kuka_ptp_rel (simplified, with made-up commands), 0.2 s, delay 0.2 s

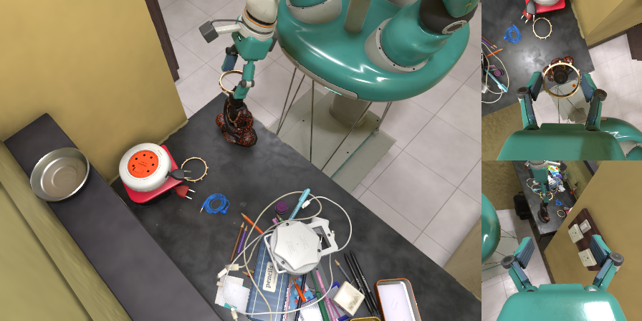R joints 48 -12 104 45 88 46, 353 -340 397, 53 68 -51, 84 -39 37, 96. L joints -35 29 106 147 -36 30, 488 -35 200, 36 -18 -92, -44 -90 0, 69. Torso joints 525. Camera 795 331 748, -29 -36 -89, -70 71 -6

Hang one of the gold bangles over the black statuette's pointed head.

L: PTP_REL {A1 0.96, A2 2.21, A3 2.02, A4 -4.07, A5 3.73, A6 3.91}
L: GRIP(60.0)
